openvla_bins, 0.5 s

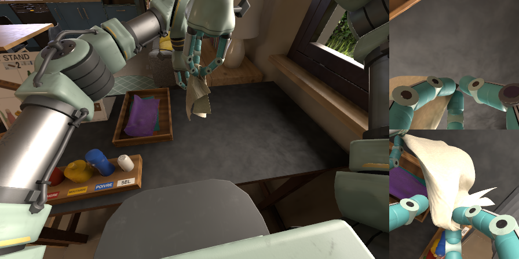R 10 -145 344, -16 56 81, 15 83 -54, 21, tips 0 -39 147, 8 2 145, -8 3 146. L -19 -172 561, 14 58 80, -17 -78 60, 5, tips 0 15 147, 8 -3 146, -8 -3 146. Base. Head -10 48. Camera 478, 0 -66 -75

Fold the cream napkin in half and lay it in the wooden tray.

128 125 122 125 126 129 11 128 128 128 128 128 128 128 128 128 129 134 124 124 128 128 0 128 128 128 128 128 128 128 128 128 128 128 128 128 128
